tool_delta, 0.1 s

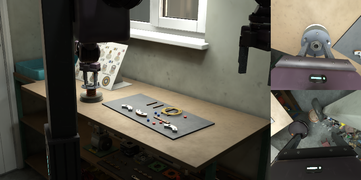R 315 239 857, 0 100 0, 33 0 -94, 110. L -251 569 1854, 0 100 0, 91 -1 -42, 52. Base. Camera 1466, 0 31 95, 100 0 0

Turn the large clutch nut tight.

R500500500500500500500 L501500501500500444500 B500500500
